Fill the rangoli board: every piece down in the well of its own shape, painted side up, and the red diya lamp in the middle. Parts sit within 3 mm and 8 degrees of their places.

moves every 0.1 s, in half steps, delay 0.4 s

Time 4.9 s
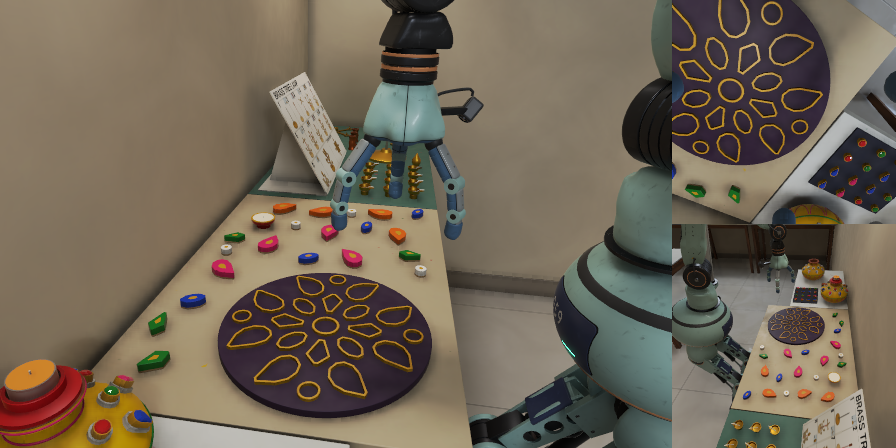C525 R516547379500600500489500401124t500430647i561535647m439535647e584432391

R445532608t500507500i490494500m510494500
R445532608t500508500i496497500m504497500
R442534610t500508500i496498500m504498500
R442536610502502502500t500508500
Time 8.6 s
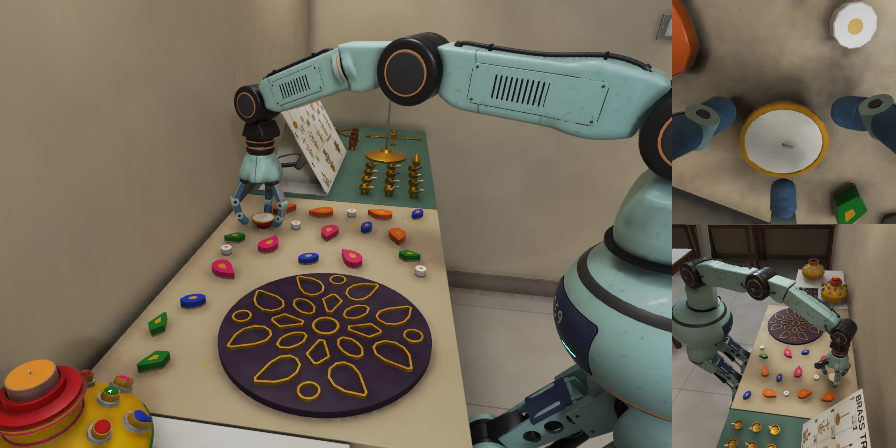C525 R460599485500600500488500401065t500459647i535520647m465520647e531512439

R500498500t500506500i496498500m504498500
R500490500t500502500i499500500m501500500
R502478498t500505498i494496498m506497498
R505460490t500509496i489493496m511493496
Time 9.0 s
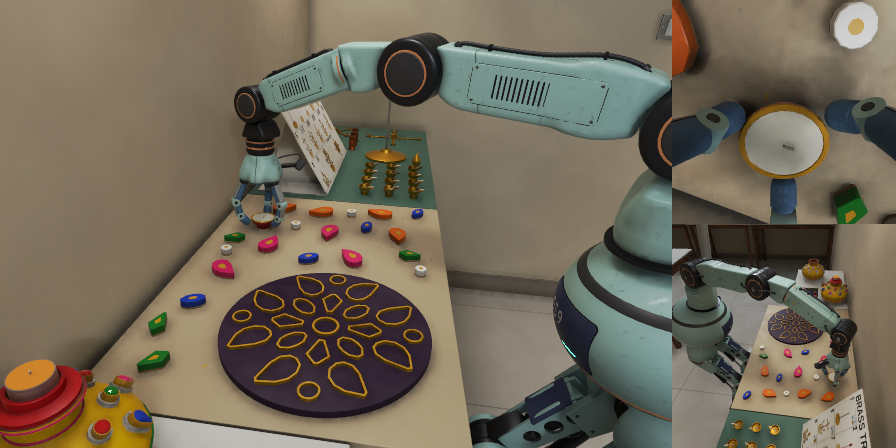C525 R460599485500600500488500401053t500467647i531517647m469517647e530512439

R510448477t500512495i485491494m515491494
R520450447t500511496m514491495
R532460416
R541474397
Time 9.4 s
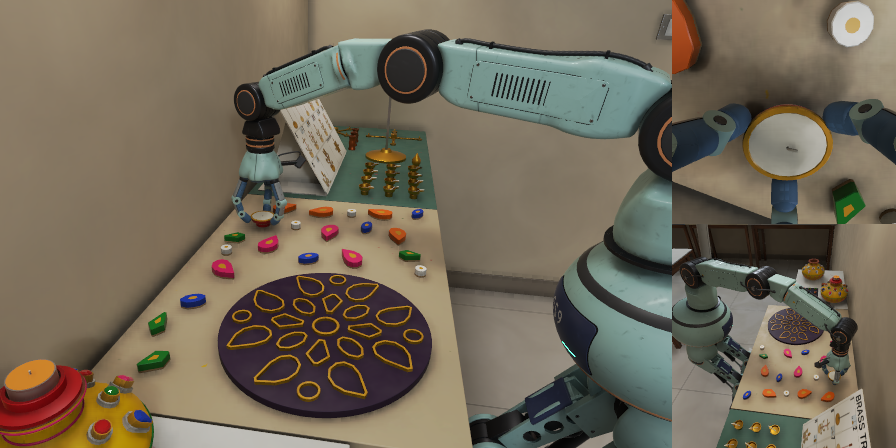C525 R461596484500600500488500401050t500469647i530517647m471517647e531507438

R546490389
R546500387
R546502389
R546500387
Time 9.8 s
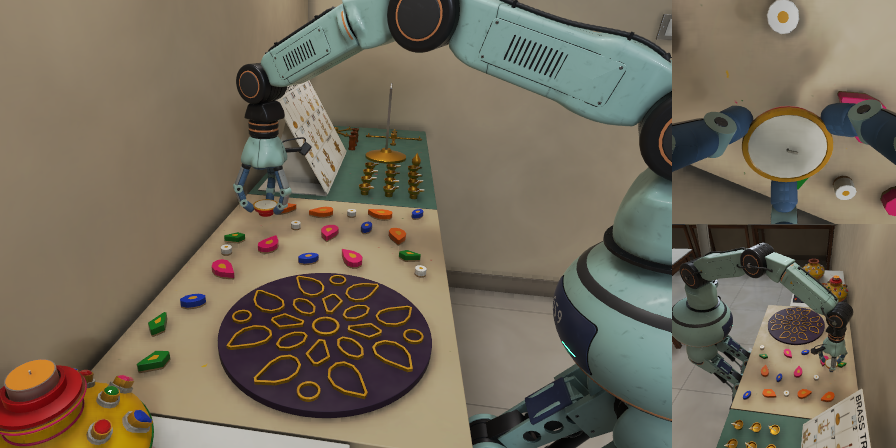C525 R466586470499600501488501401048t500470646i529517646m471517646e534483429

R546500385
R546500387
R544500387
R544500387
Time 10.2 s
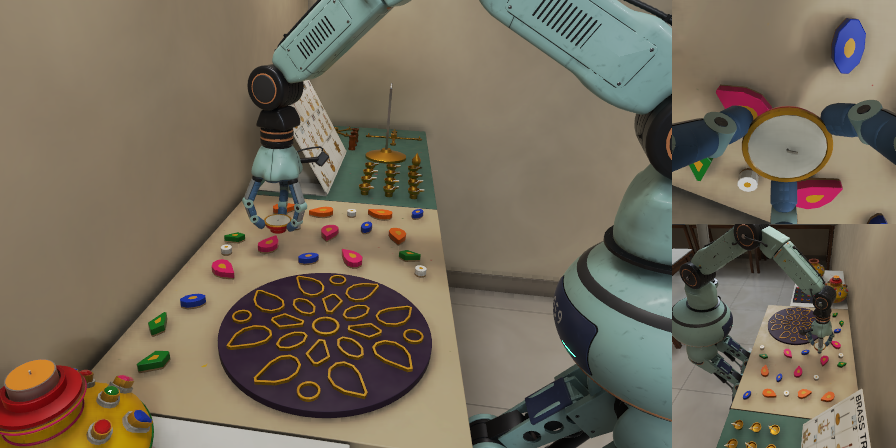C525 R476586446499600501488501401048t500470646i529517646m471516646e539467416

R544500389
R543502393
R541508399
R534516416
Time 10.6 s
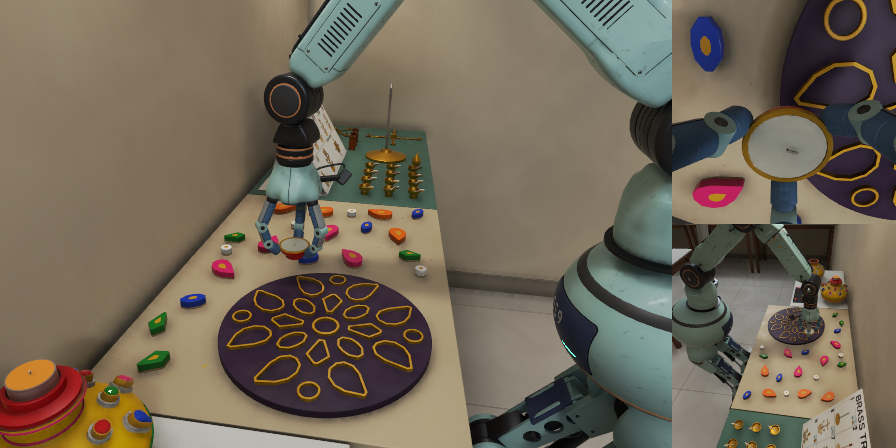C525 R485586420499600501488501401048t500470646i529517646m471516646e543458404

R524522438
R515522463
R507518484m515493495
R502512496
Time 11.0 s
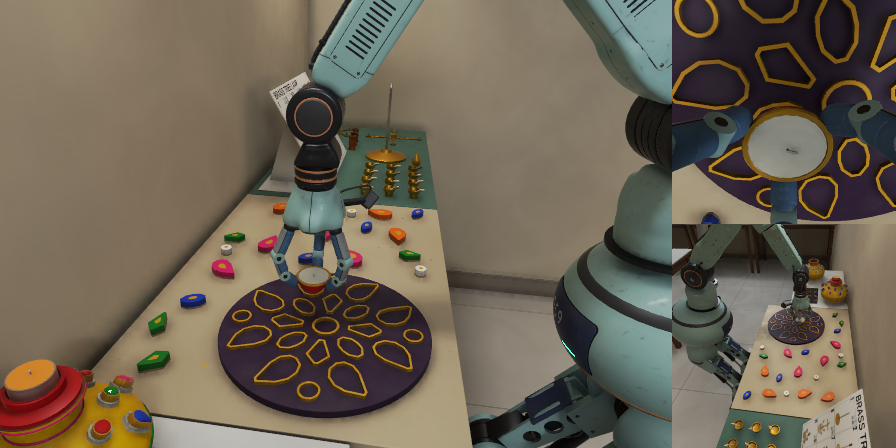C525 R494587398499600501488501401048t500470646i529517646m471516646e546454394

hold
hold
hold
R500510502
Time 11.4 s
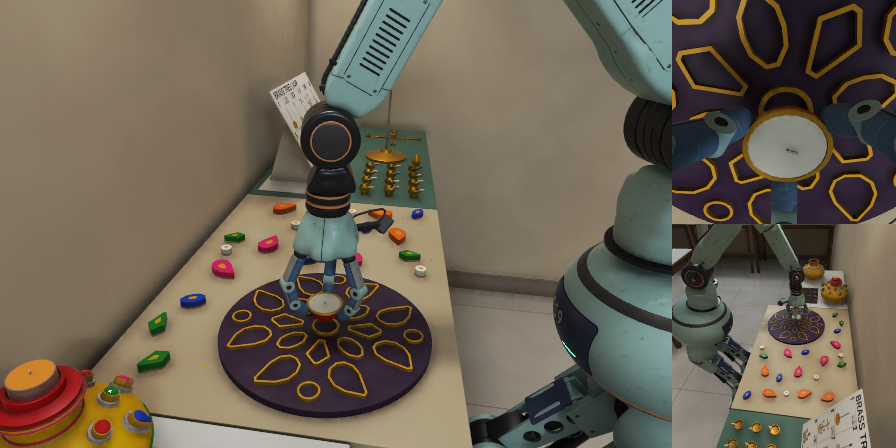C525 R497591390500600500488500401048t500470646i529517646m471517646e545455392

R502518504
R502518504
R502514502
R500512500
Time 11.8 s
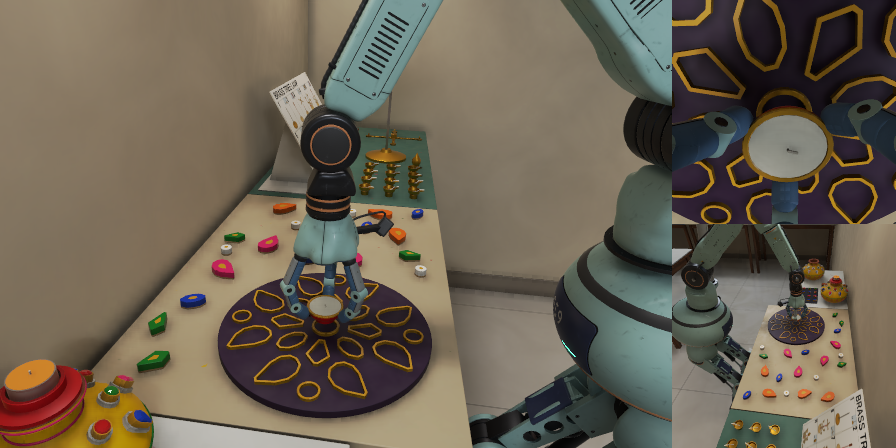C525 R497592391500600500488500401048t500470646i529517646m472517646e544456392

R500508500
R500504500
hold
hold
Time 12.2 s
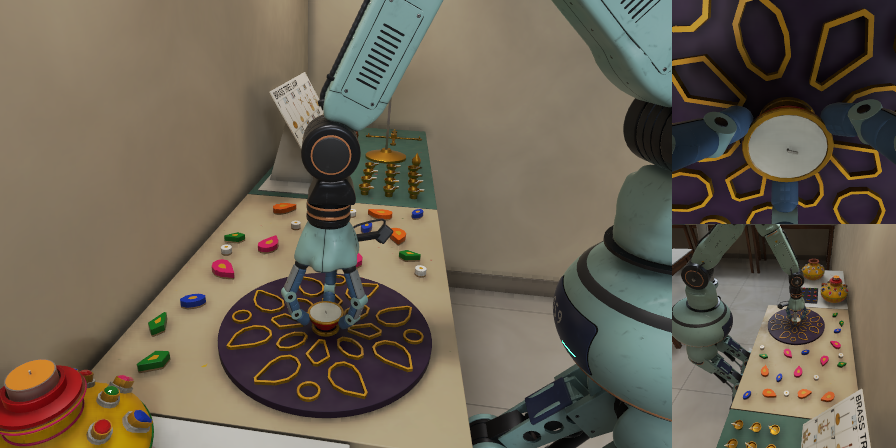C525 R498595391500600500488500401048t500470646i529517646m472517646e542458392

Rt500507498i489494497m511494497
R500498500t500502499i496498499m504498499
R500496500t500499500i501500500m499501500
R500494500t500497500i503502500m497502500
R500488500t500495500i504502500m496503500
R496480498500502500500t500492500i505503500m495503500
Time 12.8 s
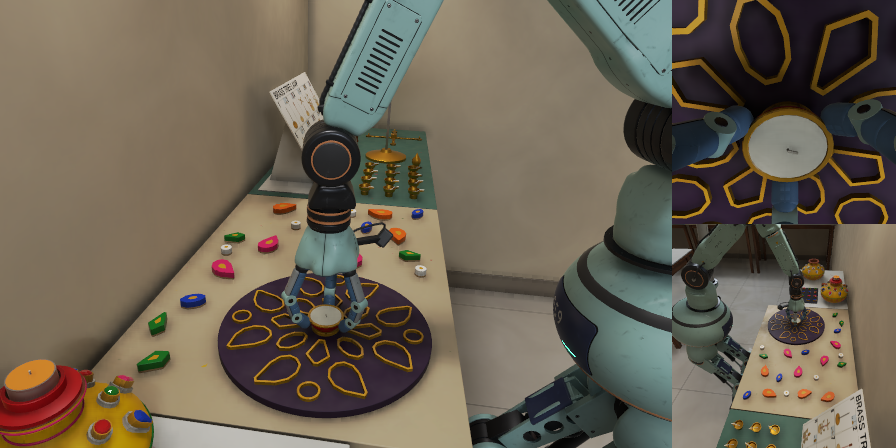C525 R498596391500600500488500401048t500470646i529517646m472517646e541458392

R482470493500508500500t500494500i502501500m497501500
R465464488500514500500m499500500
R437468480500524498500
R412480472500530498500
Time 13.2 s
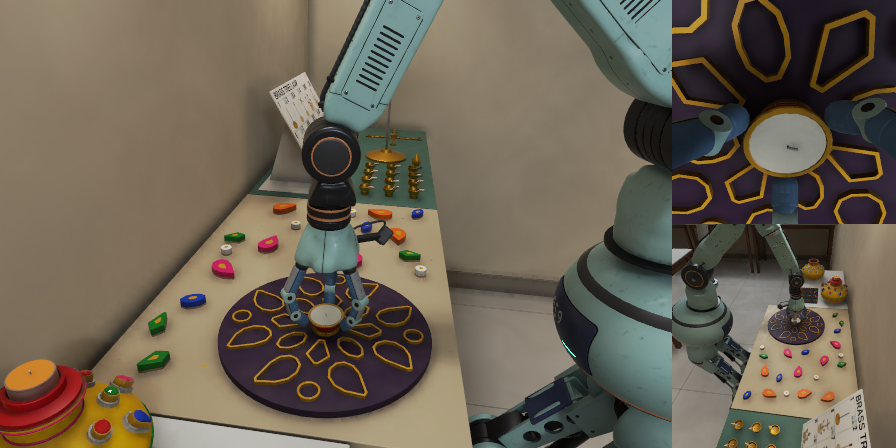C525 R498595391500600500488500401055t500467646i532518646m469519646e542457392

R396492467500532500500
R390498464500534502500
R390500464498534502500
R390502464498534500500
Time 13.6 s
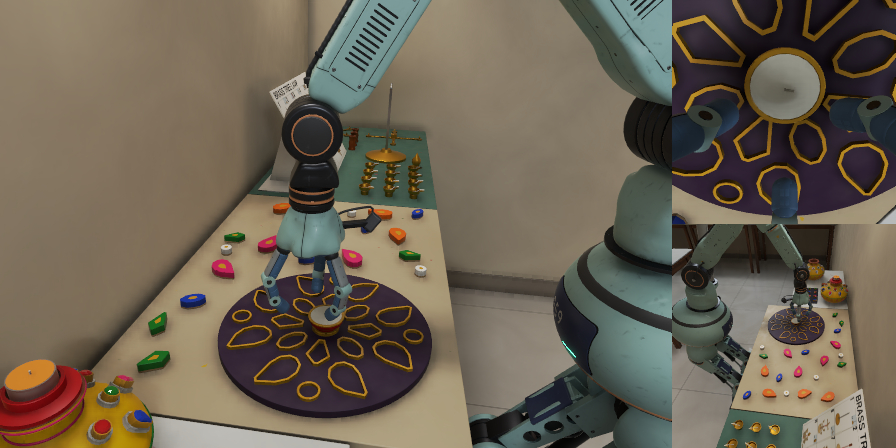C525 R489588388500600500477500403062t500461646i534520646m466520646e543457391

R394508465500534500500
R402516467500534502500
R424524475500534504500
R445532482500534502500
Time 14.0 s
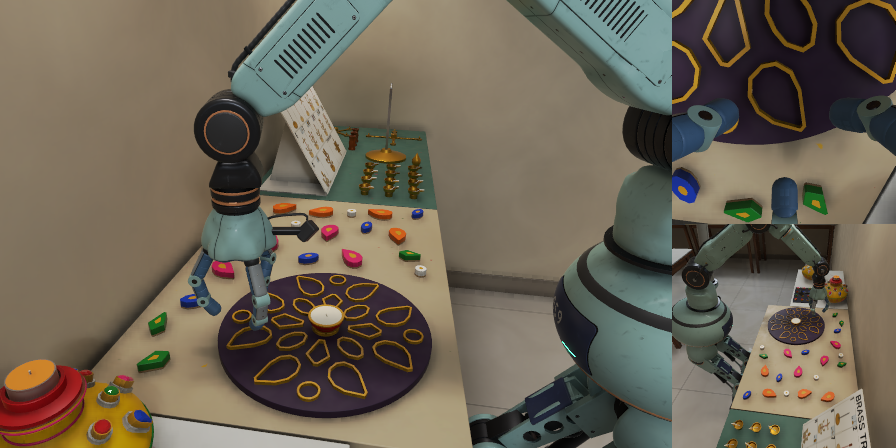C525 R466587381500600500453500412062t500461646i534520646m466520646e533469387

R469530490500526502500
R488524497500518502500
R496512500500510502500
hold
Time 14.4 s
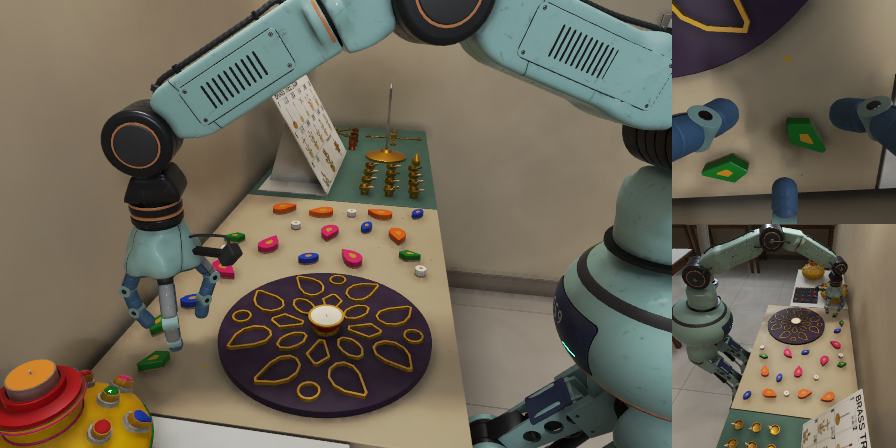C525 R444591374501600500429501430062t500461646i534520646m466520646e521494383

hold
hold
R500504500500498500500t500511500i490494500m510494500
R500510498500496500500
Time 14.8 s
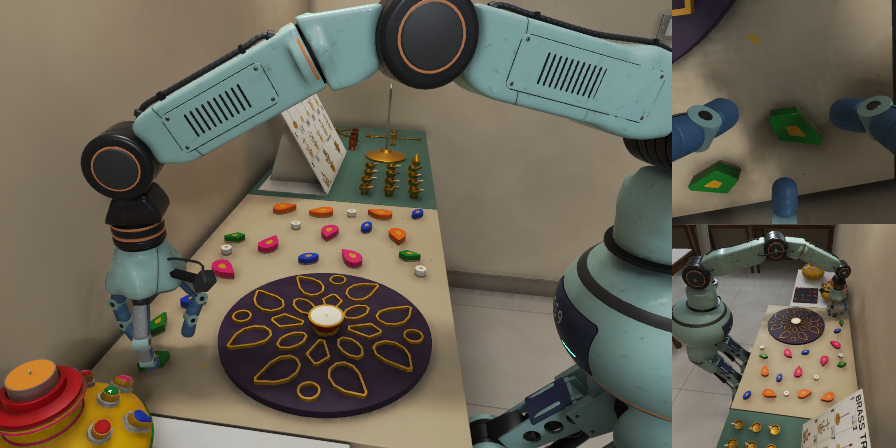C525 R441595373500600500421500439062t500461646i534520646m466520646e520498382

R500516498t500512500i490494500m510494500
R500518500t500502499i497498499m503498499
R500516500t500506498i493496497m507495497
R500512500t500501500i498499500m501499500
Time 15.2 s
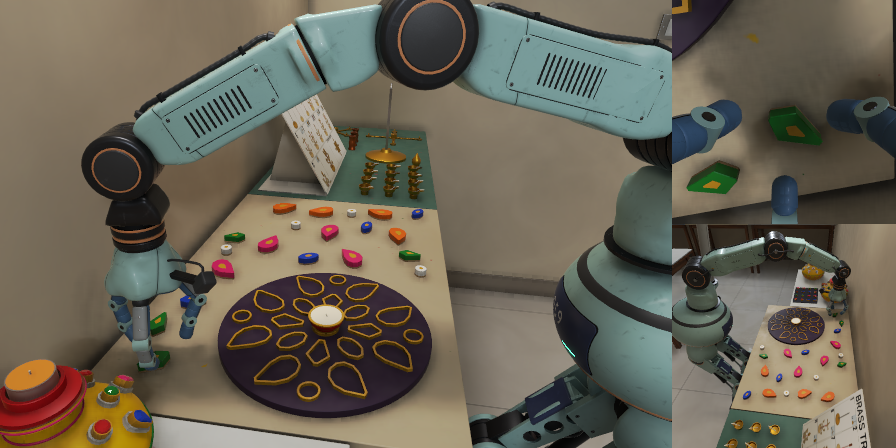C525 R441596373500600500422500438053t500466646i530517647m470518647e520498382

R500506500t500505499i494497498m506496498
R500502500t500507498i491495497m509495497
Rt500500501i500500501m500500501
Rt500502500i497498500m503498500
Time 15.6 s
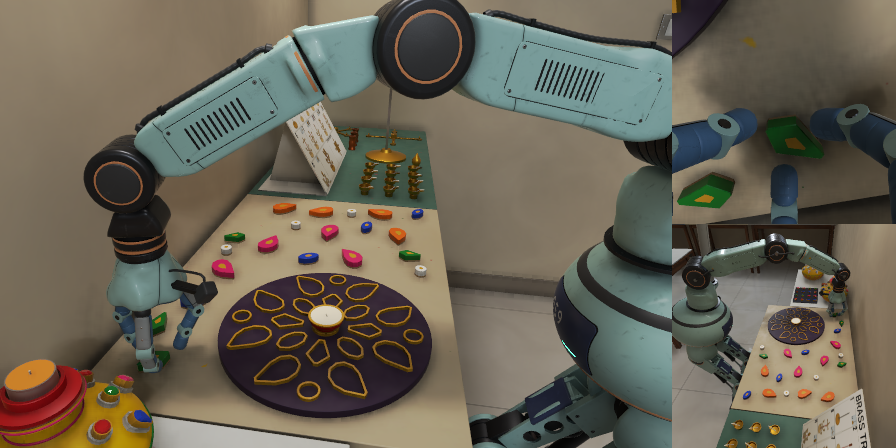C525 R441599373500600500422500437034t500474645i522512645m478512645e520500382

Rt500496502i506503503m494503503
Rt500502501i499499502m501499502
R500502500t500502501
Rt500504501i497498501m503498501
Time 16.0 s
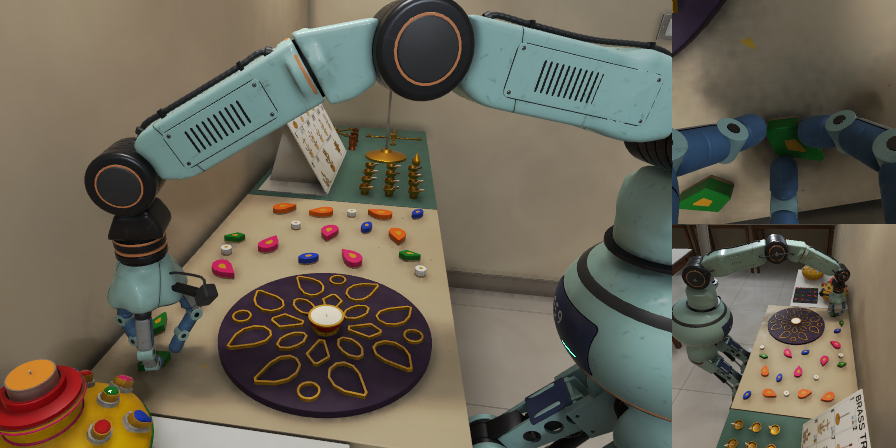C525 R441600373500600500422500437027t500477646i518510645m482510645e519501382

R500502500t500504500i495498500m505498500
R500502500t500502500i499500500m501500500
Rt500504498i494497497m506497497
R500498500t500508496i489494494m511494494
R500490500t500511495i485491492m515492492
R502478500t500510495
R512462503500506500500
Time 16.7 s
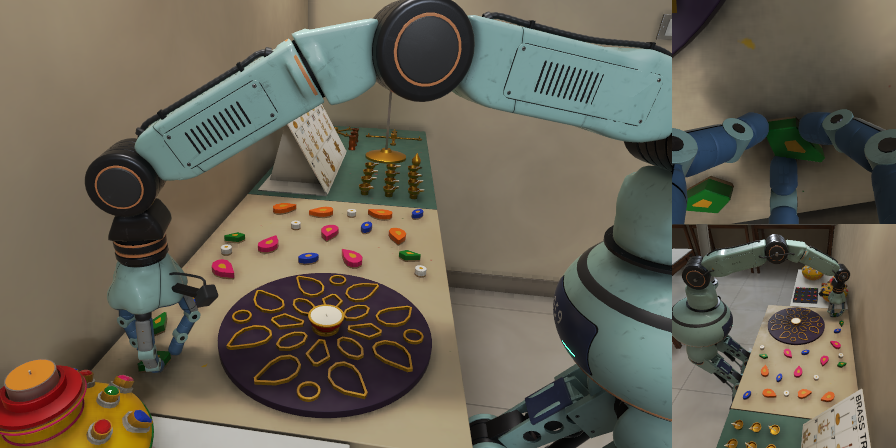C525 R441600373500600500422500437023t500480647i517510647m483510647e519501382

R528448506500514500500i486493493
R559450514500522500500t500509496
R589462520500528500500
R607478523500530500500
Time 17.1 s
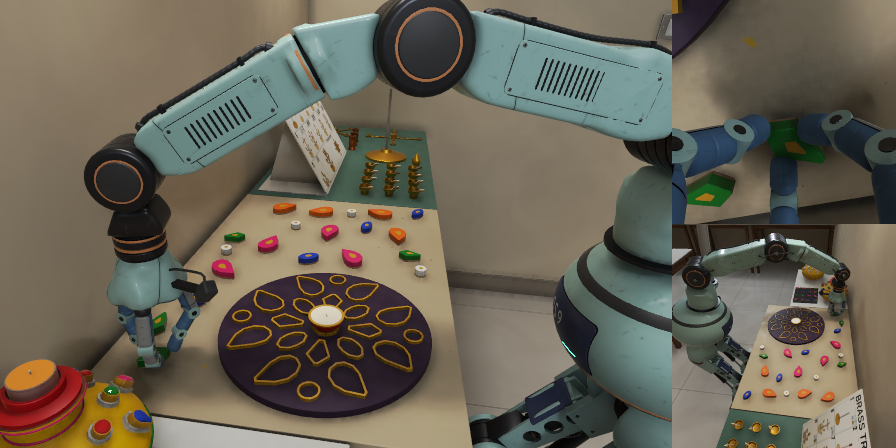C525 R442597373500600500422500438020t500482646i516509646m484509646e521496382

R617492524500532498500
R621500524500532498500
R620502526500530498500
R620500526500530496500
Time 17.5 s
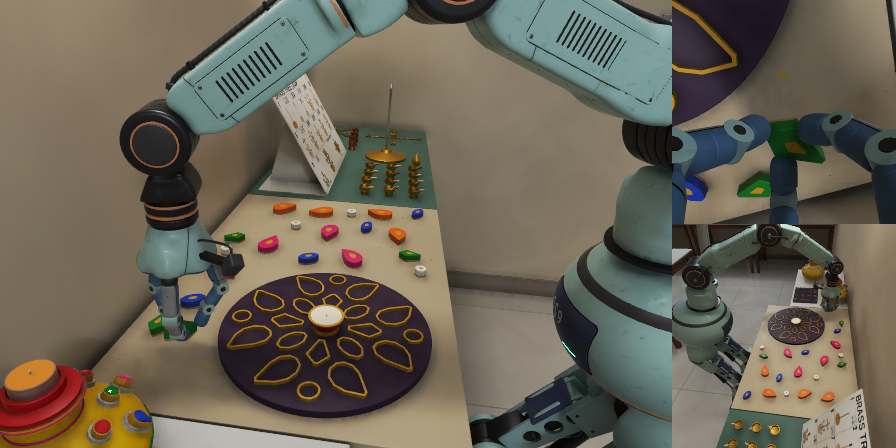C525 R456587376499600500412499453020t500482646i516509646m484509646e530473385

R620502526500532496500
R617506524500532498500
R607510521500530498500
R589518520500530498500
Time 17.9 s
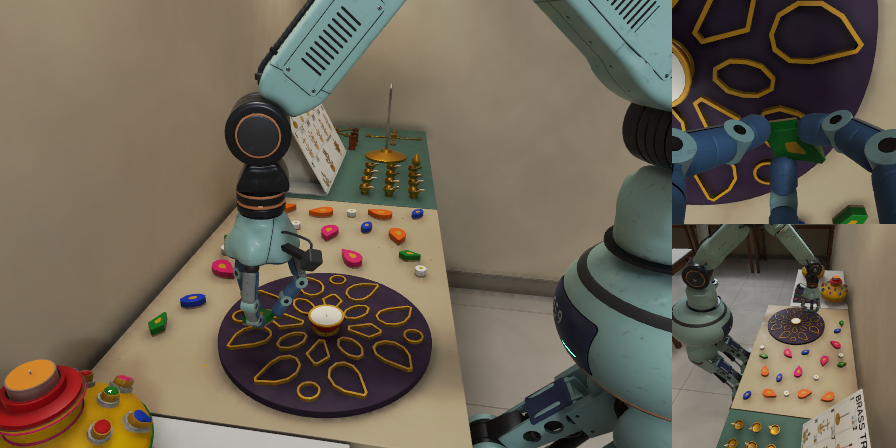C525 R479587381498600500404498472020t500482646i516509646m484509646e539461387

R567526515500530498500
R538526509500524498500
R514522503500516498500
R504512500500510498500
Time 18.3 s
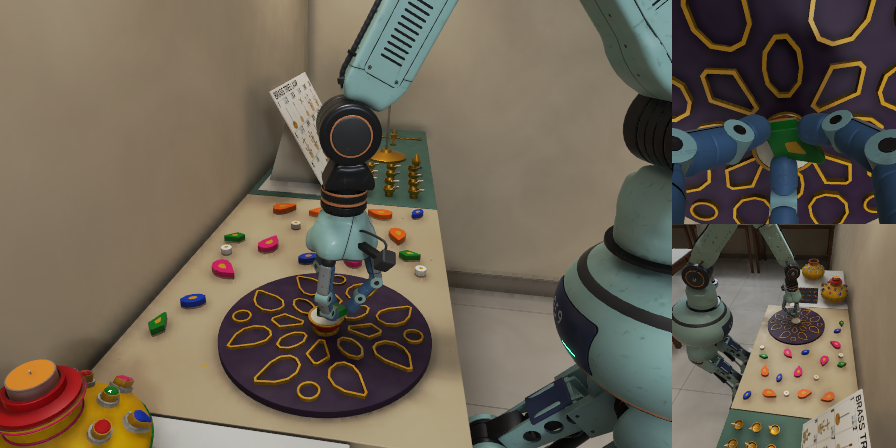C525 R505588386499600500400499495020t500482646i516509646m484509646e550450390

hold
R500500500
hold
hold
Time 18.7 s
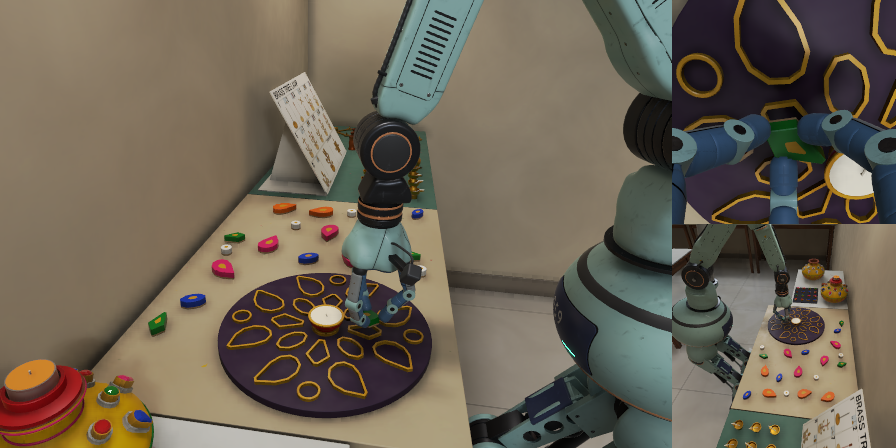C525 R515593388500600500401500515020t500482646i516509646m484509646e549451391

R500504500500496500500
R498510500500494500500
R498512500
R498512500
R500510500
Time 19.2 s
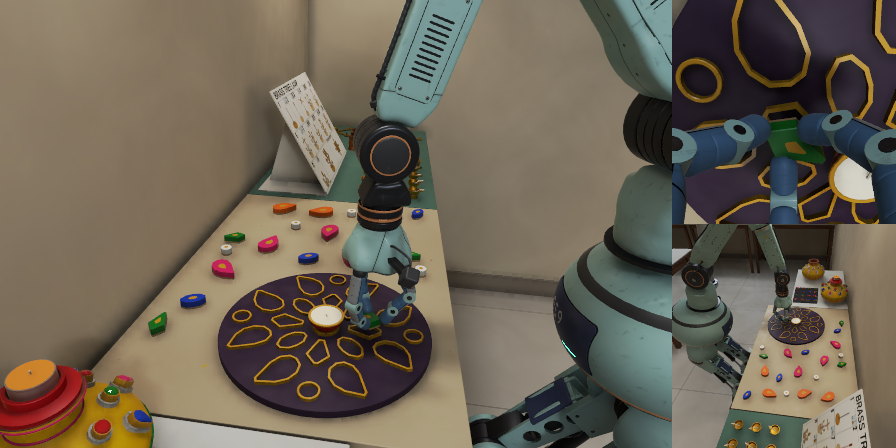C525 R515594388500600500401500515020t500482646i516509646m484509646e549451391

R500508500
R500506500
hold
hold
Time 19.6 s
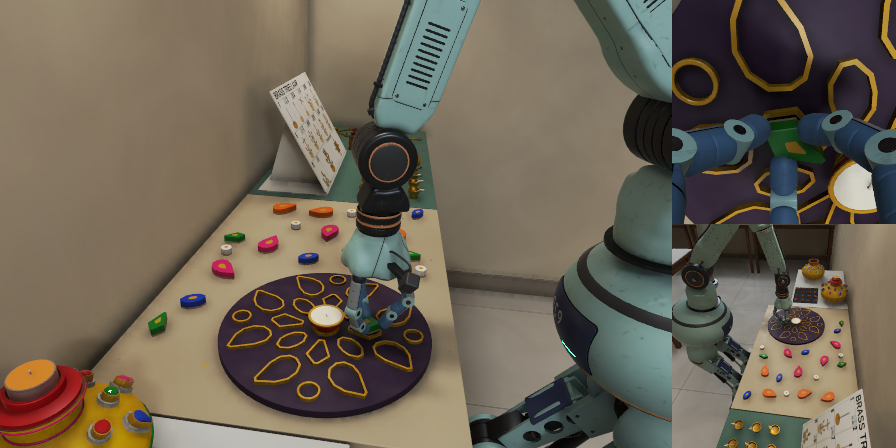C525 R514596388500600500401500513020t500482646i516509646m484509646e547453391

R502500500t500507497i489494495m510494495
R502498500t500502499i496498498m504498498
R500496500t500499500i501500500m499501500
R500494500t500497500i503502500m497502500
R500488500t500495500i504502500m496502500
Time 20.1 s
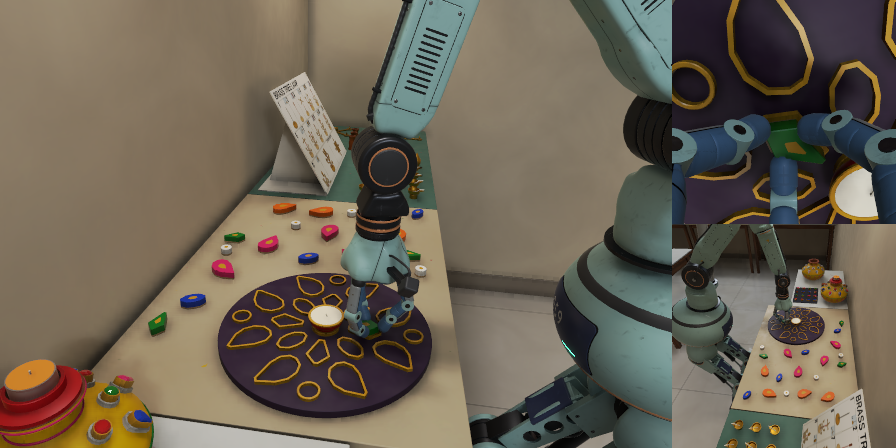C525 R514597388500600500401500513020t500482646i516509646m484509646e546453391

R496478500500498500500t500496500
R478466501500496500500t500498500i503502500m497502500
R454460501500492500500t500499500
R422470501500486500500
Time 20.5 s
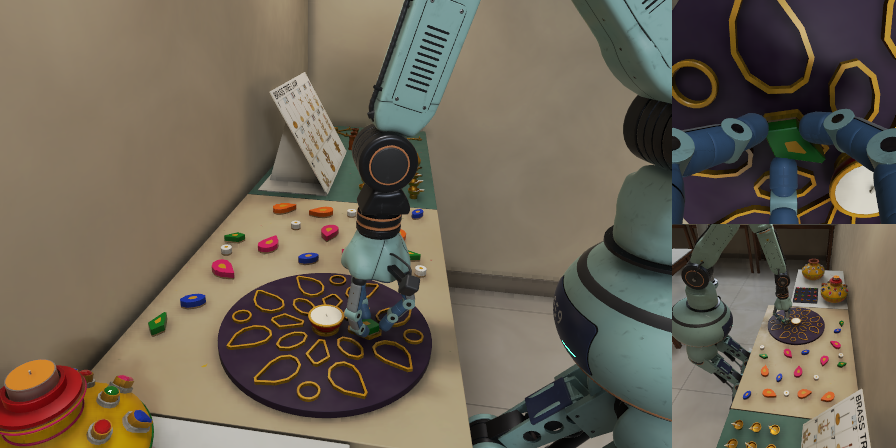C525 R515596388500600500401500513025t500479646i518510647m482510647e548452391

R394482501500484500500
R378492502500482500500
R375498504500482500500
R373500503500482502500
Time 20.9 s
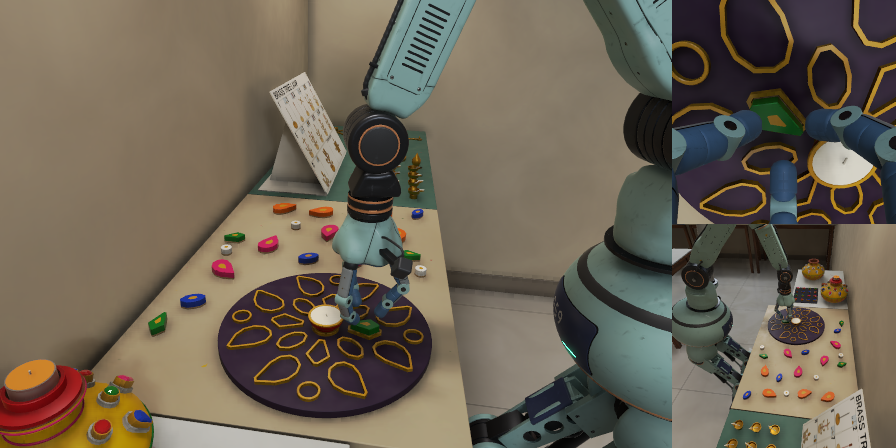C525 R507589388500600500400500508032t500476646i521512647m479512647e549451391

R372500501500482502500
R374500501500480502500
R374500501500480502500
R378504502500482502500
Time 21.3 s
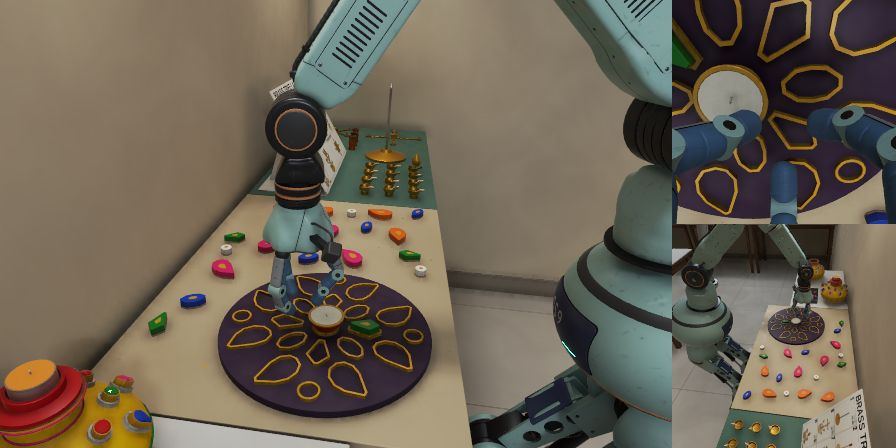C525 R481587389501600500400501494033t500476646i521512647m478512647e538462391

R384512502500482504500
R406526504500482504500
R430534501500482502500
R462532501500486502500
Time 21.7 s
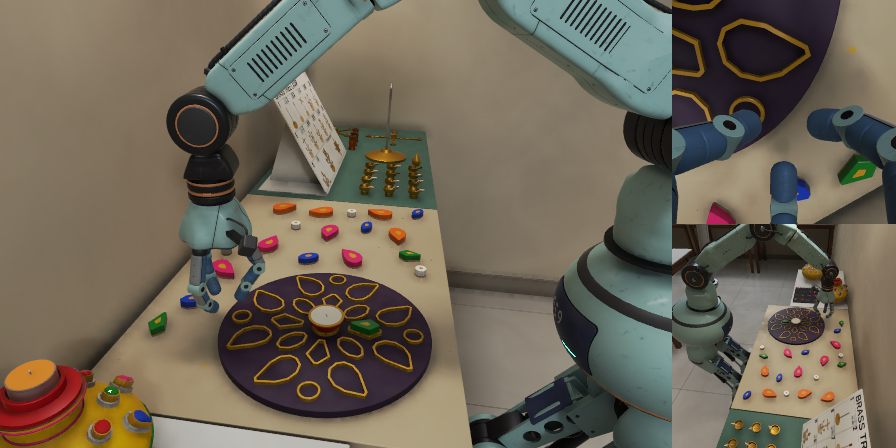C525 R453587389501600500402501480033t500476646i521512647m478512647e525483391

R484526501500490504500
R494514500
R498504500500498502500
hold
